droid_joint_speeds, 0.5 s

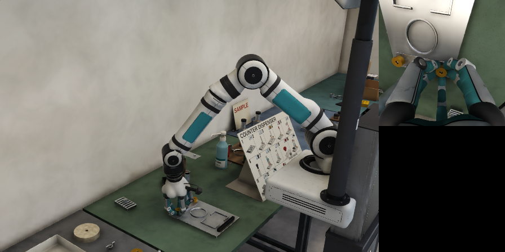R joints -36 43 103 -12 40 1, 489 266 31, 0 -17 -99, 71 69 -12, 23, tips 0 -19 146, 17 -6 146, 12 15 146, -12 16 147, -20 -6 147. Torso joints 716. Base. Camera -383 1390 943, 55 -75 -37, -80 -60 3

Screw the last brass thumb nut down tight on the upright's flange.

[0.00, 0.00, 0.00, 0.00, 0.00, 0.00, 0.76, 0.000, -0.016, 0.001, 0.019, -0.006, 0.002, 0.009, 0.014, 0.001, -0.009, 0.011, 0.001, -0.014, -0.007, -0.001, 0.000, 0.000, 0.000, 0.000]
